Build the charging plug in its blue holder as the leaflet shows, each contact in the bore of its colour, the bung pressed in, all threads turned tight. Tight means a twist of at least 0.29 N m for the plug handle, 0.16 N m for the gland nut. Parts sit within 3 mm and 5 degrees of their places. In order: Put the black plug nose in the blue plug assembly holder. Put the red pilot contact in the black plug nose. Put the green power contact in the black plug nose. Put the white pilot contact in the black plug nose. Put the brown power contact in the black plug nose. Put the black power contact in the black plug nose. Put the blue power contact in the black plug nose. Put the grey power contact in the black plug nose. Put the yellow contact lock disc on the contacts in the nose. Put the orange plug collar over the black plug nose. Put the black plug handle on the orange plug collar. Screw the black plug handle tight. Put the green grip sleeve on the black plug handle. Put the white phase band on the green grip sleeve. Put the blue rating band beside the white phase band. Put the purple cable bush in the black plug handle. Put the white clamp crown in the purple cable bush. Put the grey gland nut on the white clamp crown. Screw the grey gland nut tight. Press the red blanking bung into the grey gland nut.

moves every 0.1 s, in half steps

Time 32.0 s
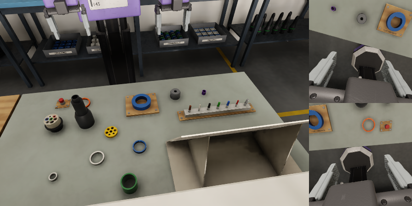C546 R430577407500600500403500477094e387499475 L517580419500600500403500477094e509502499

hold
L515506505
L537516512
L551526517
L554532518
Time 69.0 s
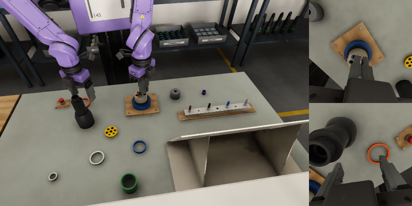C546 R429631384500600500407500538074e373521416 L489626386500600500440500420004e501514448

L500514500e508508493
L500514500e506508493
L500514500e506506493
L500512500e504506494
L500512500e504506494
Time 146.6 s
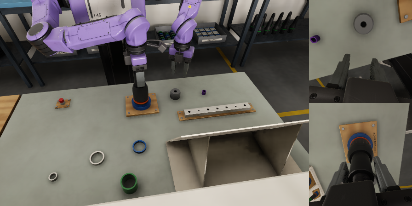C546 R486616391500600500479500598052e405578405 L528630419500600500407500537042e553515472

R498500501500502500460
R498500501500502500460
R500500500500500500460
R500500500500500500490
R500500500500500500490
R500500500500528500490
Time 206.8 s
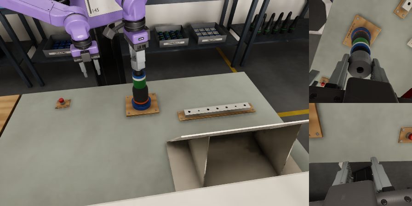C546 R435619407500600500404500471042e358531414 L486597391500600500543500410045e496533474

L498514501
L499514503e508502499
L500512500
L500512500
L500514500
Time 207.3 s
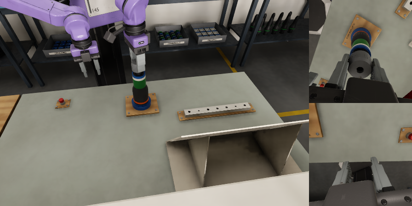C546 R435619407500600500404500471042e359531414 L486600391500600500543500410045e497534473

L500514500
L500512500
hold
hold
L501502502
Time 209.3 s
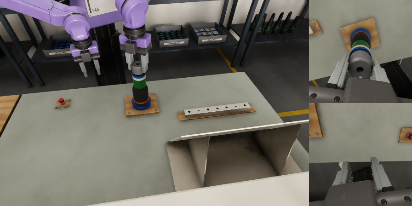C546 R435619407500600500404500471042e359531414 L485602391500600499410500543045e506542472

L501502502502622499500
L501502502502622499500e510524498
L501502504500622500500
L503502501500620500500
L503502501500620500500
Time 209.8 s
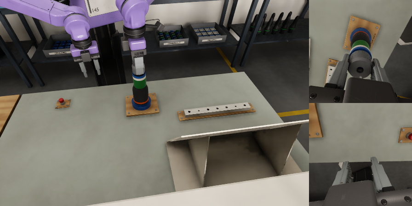C546 R435619407500600500404500471042e359531414 L485602391500600499484500599045e509546472

L501502502502622499500e502524495
L501502502501622497500
L501502502499622498500
L503502501500622500500e506522498
L503502501500622500500
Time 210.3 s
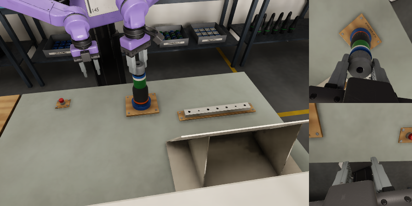C546 R435619407500600500404500471042e359531414 L485602391500600500573501568045e511551471

L502502499502622499500
L500502500499620498500e500520496
L500502500499620498500
L501502502500622500500
L502502499500622500500e499522496
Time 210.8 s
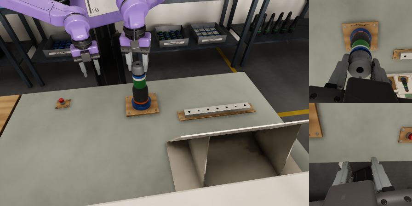C546 R435619407500600500404500471042e358531414 L486602391500600500598500479045e511555471

L500502500500618500500
L500502500499600498500
L500502500499580498500
L500502500500566500500e497516497
Re500502500 L500502500500558500500e492536495
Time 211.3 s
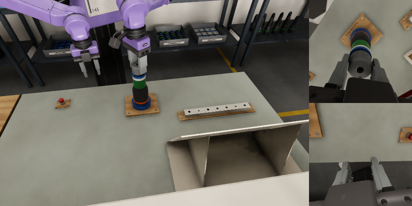C546 R435619407500600500404500471042e359531414 L486602391500600500560500420045e511559470

L500502500500538500500
L500502500500518500500
Le497510499
hold
hold
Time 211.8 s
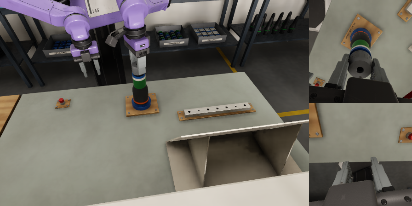C546 R435619407500600500404500471042e358532414 L486602391500600500549500413045e509563470

hold
L500502500500498500512
hold
hold
hold
L499498503500492500500
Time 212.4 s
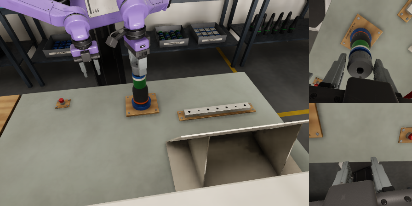C546 R435619407500600500404500471042e358532414 L486603391500600500550500413057e509564470

L501498502500456500500
L500500500500414500500e502492499
L500500500500386500500
L500500500500378500500
L500500500500376500500
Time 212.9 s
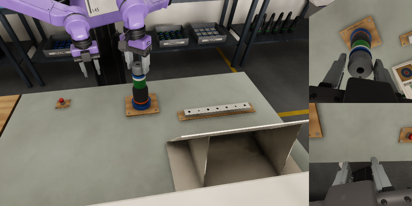C546 R435619407500600500404500471042e359531414 L485603391500600500592500460057e510561470

L500498500500376500500e503482503
L500498500500376500500
L501500502500376500500e503486501
L500500500500376500500
L500500500500376500500
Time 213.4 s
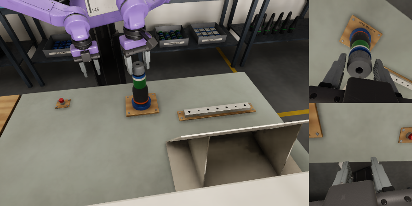C546 R435619407500600500404500471042e359531414 L486603391500600500584500555057e511557471

L500498500500376500500e499482503
L501498502500376500500
L500500500500376500500
L500500500500376500500e496482501
L500500500500376500500
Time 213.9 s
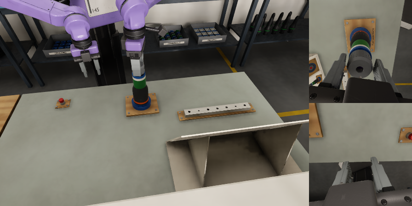C546 R435619407500600500404500471042e358531414 L486603391500600500500500600057e510552471

L501498502500376500500
L500498500500376500500e494482502
L500500500500376500500
L500500500500376500500
L500500500498376501500e497480503
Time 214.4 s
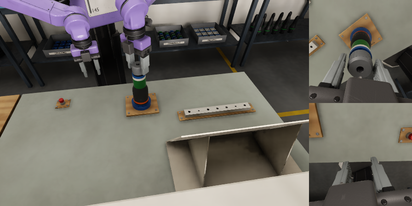C546 R435619407500600500404500471042e358531414 L486603391501600500416500555057e509547471

L500498500498376501500
L501500502501376502500
L501498502501376502500e490482502
L500500500500376500500
L500500500500376500500
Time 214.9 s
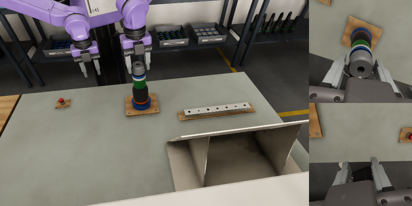C546 R435619407500600500404500471042e358531414 L486603391500600500409500460057e507543472

L500500500500376500500e488482502
L500498500500376500500
L500500500500376500500
L500500500500376500500e486486503
L500500500500376500500
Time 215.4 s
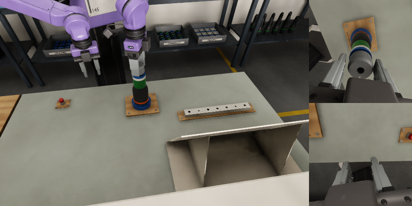C546 R435619407500600500404500471042e359531414 L486603391500600500474500403057e503539472

L498498501500376500500
L501498502500384500500
L501498502498420501500
hold
hold
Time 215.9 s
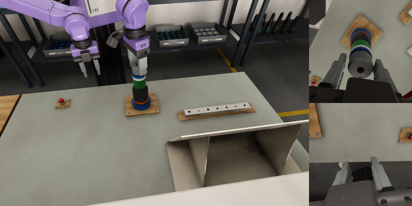C546 R435619407500600500404500471042e359531414 L486603391500600500556500417057e500536473

L500500500500500500500
hold
hold
L500500500500500500460
L500500500500500500460
L500500500500500500460
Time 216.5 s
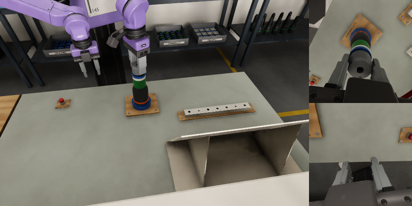C546 R435619407500600500404500471042e358531414 L486603391500600500556500417045e500536473

L501500502500500500490
L501500502500508500490
L500500500500544500490e512512498
L500500500502586499500
L501500502502614499500
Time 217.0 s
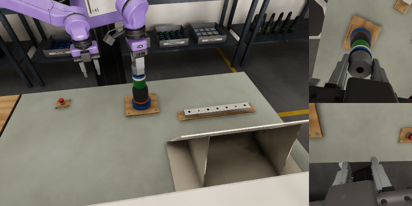C546 R435619407500600500404500471042e358531414 L485603391500600500525500403045e502537473

L501500502500622500500
L501500502500624500500e521518499
L501500502500624500500
L501500502502624499500
L501502502502624499500
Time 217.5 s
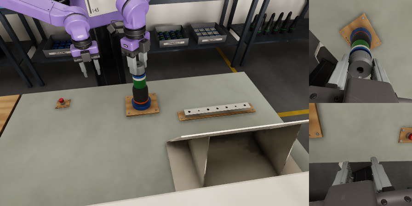C546 R435619407500600500404500471042e358531414 L486603391500600500440500420045e506541472

L501500502502624499500e512522498
L501500502500624500500
L501500502500624500500
L501500502500624500500e509520496
L499500503501626497500
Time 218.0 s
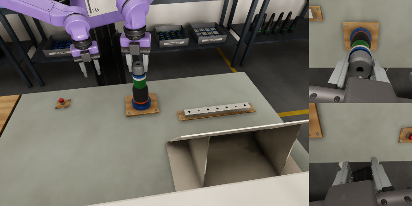C546 R435619407500600500404500471042e358531414 L486603391500600499401500516045e509545472

L501500502501624497500
L501500502502624499500e506524498
L501500502502624499500
L501500502500624500500
L501500502500624500500e506522498
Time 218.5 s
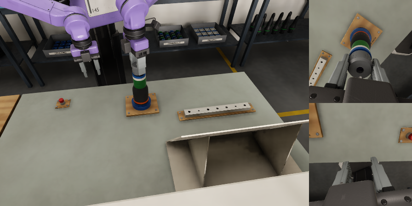C546 R435619407500600500404500471042e358531414 L486603391500600500459500591045e510550471

L501500502500624500500
L500500500500624500500
L501500502500624500500e503522497
L501500502499624498500
L501500502500624500500
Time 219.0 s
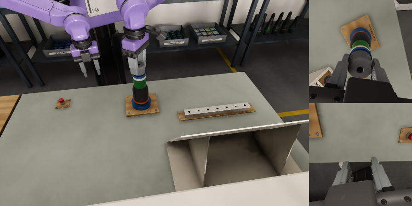C546 R435619407500600500404500471042e358531414 L486603391500600500554500584045e511555471

L500500500502624499500e496520500
L500500500502624499500
L501500502499624498500
L501500502500624500500e497520497
L501500502500626500500
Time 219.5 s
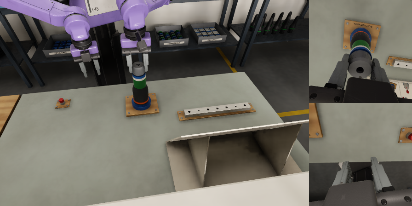C546 R435619407500600500404500471042e359530413 L486603391500600500600500501045e511559470

L500500500502626499500
Re500502500 L501500502500624500500e495518498
L501500502500624500500
L501500502500616500500
L501500502500580500500e492514497
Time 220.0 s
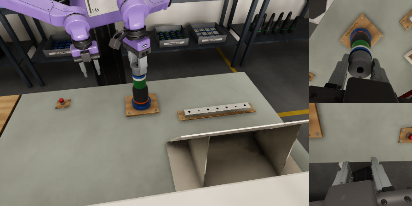C546 R435619407500600500404500471042e358531414 L486603391500600500557500418045e510563470

L501500502500538500500
hold
hold
hold
hold
L500500500502500499512
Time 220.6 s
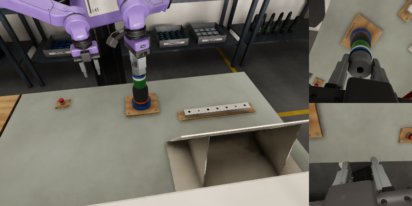C546 R435619407500600500404500471042e358531414 L486603391500600499550500413050e510564470

hold
hold
hold
L500500500499492498500
L500500500500456500500
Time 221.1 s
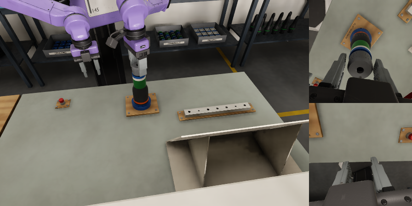C546 R435619407500600500404500471042e358531414 L486603391500600500553500415057e509564470

L501500502500414500500
L501498502500386500500e504486500
L500498500500378500500
L500498500500376500500
L500498500500376500500e506480504
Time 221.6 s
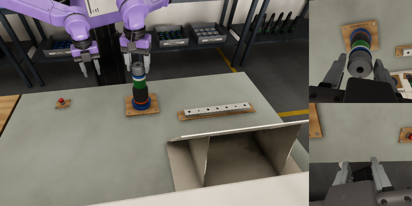C546 R435619407500600500404500471042e358532414 L486603391500600500598500479057e510560470

L501500502500376500500
L500500500500376500500e504486505
L500500500499376498500
L500500500500376500500
L500498500500376500500e501484504
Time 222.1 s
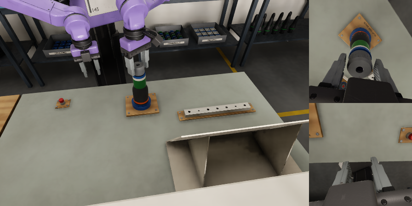C546 R435619407500600500404500471042e359531413 L486603391500600500564500577057e511556471

L500500500500376500500
L500500500500376500500
L500500500500376500500e497480503
L501498502500376500500
L501498502500376500500
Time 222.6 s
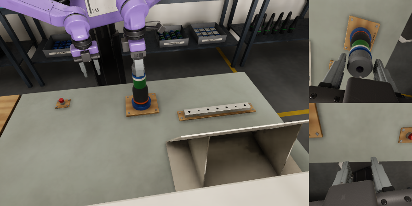C546 R435619407500600500404500471042e358531414 L486603391500600500471500596057e510552471

L500498500500376500500e497484503
L500500500500376500500
L500500500500376500500
L500500500500376500500
L500500500500376500500e493484503
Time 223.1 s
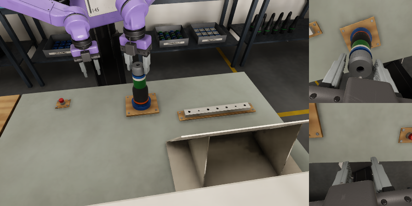C546 R435619407500600500404500471042e358531414 L486603391501600500404501528057e509547471

L501498502500376500500
L501498502500376500500
L500498500500376500500
L500500500498376501500e491484499
L500500500498376501500
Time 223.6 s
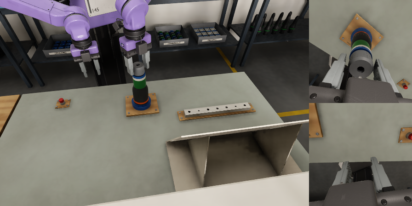C546 R435619407500600500404500471042e358531414 L486603391501600500424500434057e506542472

L500500500498376501500
L500500500500376500500
L500498500500376500500e485486501
L500498500500376500500
L501500502500376500500
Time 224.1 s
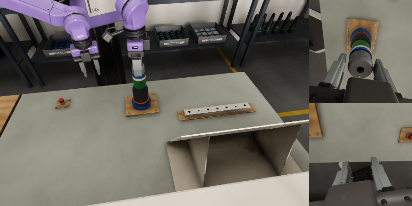C546 R435619407500600500404500471042e358531414 L486603391501600500514500401057e503539472

L501500502500384500500
L500500500498420501500
L500498500498462501500
hold
hold
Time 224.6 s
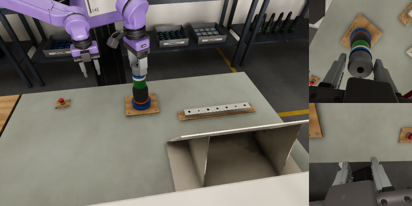C546 R435619407500600500404500471042e358531414 L486603391500600500556499417057e501536473

hold
L500500500500500500460
L498500501500500500460
L498500501500500500460
L500500500500500500490
L500500500500508500490
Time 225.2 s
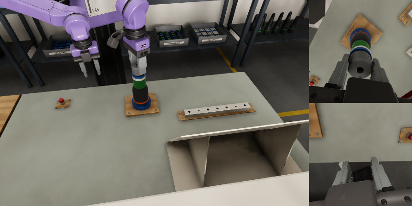C546 R435619407500600500404500471042e358531414 L486603391500600500556499417045e501536473

L500502500502546499490e511514500
L500502500502590499500
L500502500500618500500
L501502502501628502500
L501502502503628501500e517520500
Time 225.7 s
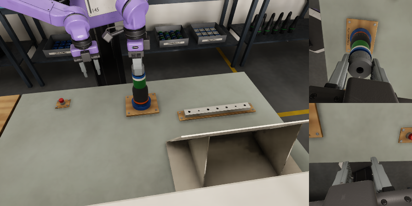C546 R435619407500600500404500471042e358531414 L486603391500600499504499400045e504539472

L499502503502630499500
L499502503502628499500
L501502502502628499500e514524497
L501502502502628499500
L501502502502628499500
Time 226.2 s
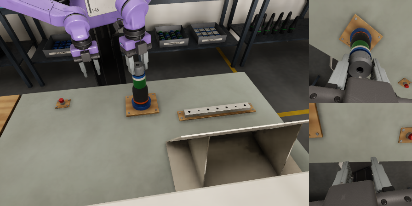C546 R435619407500600500404500471042e358531414 L485603391500600499417500445045e507543472

L501502504502628499500e512522498
L501502504502628499500
L501502502502630499500
L501502502502630499500e505526496
L501502502502628499500
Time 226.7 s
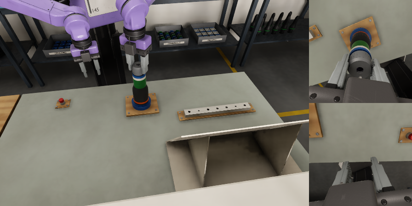C546 R435619407500600500404500471042e358531414 L485603391500600500415500552045e509548471

L501502502500628500500
L503502501500628500500e508524499
L501502502500628500500
L501502502500628500500
L501504502500628500500e503524497
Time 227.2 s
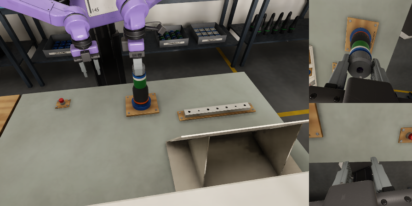C546 R435619407500600500404500471042e358531414 L485603391500600500500500600045e511553471

L501504502500630500500
L500504500502628499500
L500504500502628499500e495522498
L500504500500628500500
L503504501500628500500
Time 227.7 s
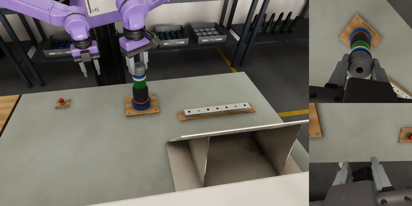C546 R435619407500600500404500471042e358531414 L485603391500600500585500552045e511557470

L503504501500628500500e499524496
L500504500500628500500
L500504500502626499500
L500504500502614499500
Re499500498 L500504500500596500500e495516498
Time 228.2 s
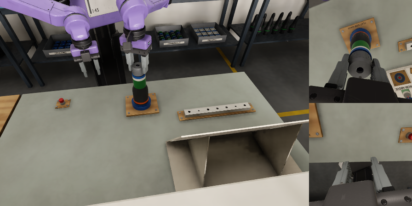C546 R435619407500600500404500471042e358531414 L486603391500600500590500457045e510561470

L501504502500572500500
L500504500500554500500
L500502500502538499500
L500502500502528499500
L500502500502518499500
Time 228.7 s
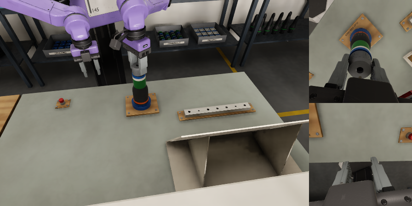C546 R435619407500600500404500471042e358532413 L486603391500600500564500424045e510563470

hold
hold
hold
L500502500500492500500
L500502500500484500500
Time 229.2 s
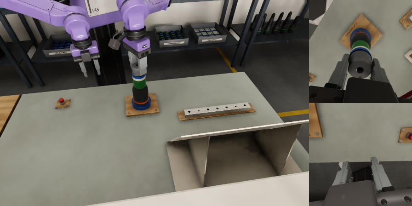C546 R435619407500600500404500471042e358532413 L486603391500600500563500422045e510563470

L500502500500484500500
hold
hold
hold
R465500487 L500502500502498499514
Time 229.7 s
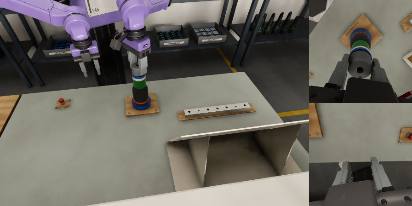C546 R435619407500600500404500471042e358532413 L486603391500600500567500426045e510563470

R431500475
R397500464 L498502501
R383504463 L496494501
R381514462e382602555 L498464501e497488499
R386530464e394634559 L501434504498494501500e495472498
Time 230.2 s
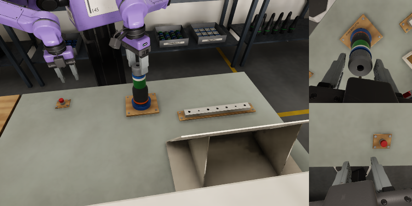C546 R411620399501600500404501471042e335544422 L486600391500600500568500426059e509562470

R400556467 L505428513500464500500
R417578472 L509442524500428500500
R444588483 L514468537500398500500
R471582492 L520484546500386500500e566474533
R489554498 L521498550501384502500e563476532
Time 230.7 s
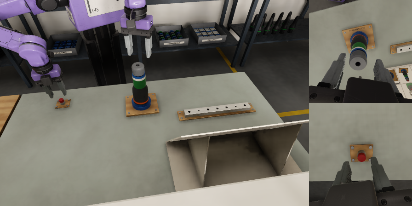C546 R397637394500600500404500471042e324569432 L488590398501600499598499482059e517554473

L521502550501384502500e558474534
Re499494498 L516506547503382501500e550468537
L513506546503382501500e544464537
L514506544502382499500e537462535
L516508543500382500500e536460538
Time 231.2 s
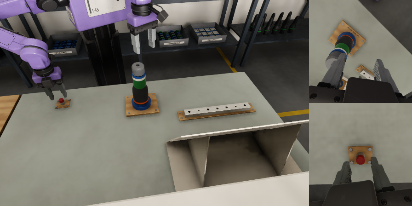C546 R397639394500600500404500471042e324568432 L492591408501600500573500568059e529547482

L516508543500382500500e531460537
L516508541501384502500e525458538
L516508541501384502500e521458537
L516508541501384502500e517454539
L516508543502384499500e515456539
